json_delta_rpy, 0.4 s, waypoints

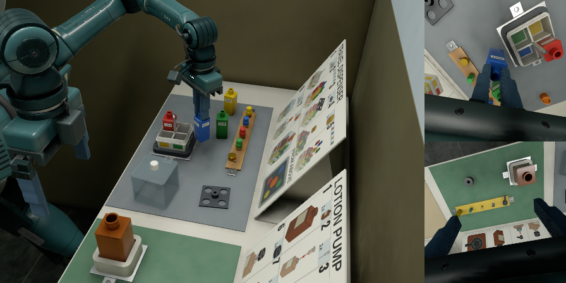R 371 -189 318, 0 0 -100, 0 100 0, 110. L 453 279 133, 1 0 -100, -75 66 -1, 15. Base. Camera 681 -582 743, -18 76 -62, 97 23 1

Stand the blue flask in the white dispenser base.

{"right": {"position": {"x": 0.0, "y": -0.1, "z": 0.0}}, "left": {"position": {"x": -31.1, "y": 18.6, "z": 49.5}, "rotation": {"roll": 0.1, "pitch": 0.1, "yaw": 25.8}, "grip": 0.07}, "base": {"forward": -0.2, "left": 0.2, "turn_left": 0.0}}
